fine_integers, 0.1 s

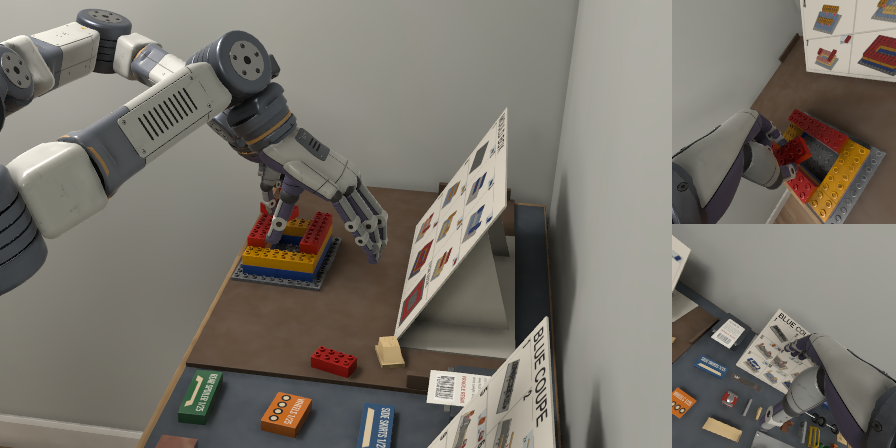R 621 -65 1223, 0 0 -100, 100 0 0, 96, tips 15 -12 123, 21 106 124, 4 106 125, -13 107 122, -28 104 102. L 442 497 983, 0 -1 -100, -46 -89 1, 15, tips 15 -26 124, 15 -67 125, 7 -45 63, -10 -43 56, -22 -42 51. Base. Camera 788 -1029 1742, -14 88 -45, 99 17 2
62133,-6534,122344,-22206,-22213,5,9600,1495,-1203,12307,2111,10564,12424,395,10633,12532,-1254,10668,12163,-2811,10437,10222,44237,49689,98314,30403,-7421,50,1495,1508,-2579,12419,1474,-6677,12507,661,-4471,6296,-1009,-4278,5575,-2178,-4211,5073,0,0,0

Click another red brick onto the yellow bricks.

62132,-6534,122340,-22204,-22211,6,9600,1492,-1200,12307,2113,10562,12425,393,10631,12533,-1256,10666,12164,-2811,10435,10223,45035,52231,98013,31043,-4760,-31,2,1608,-4079,12019,1674,-5177,12107,662,-4475,6290,-1012,-4258,5596,-2138,-4210,5071,3,7,2
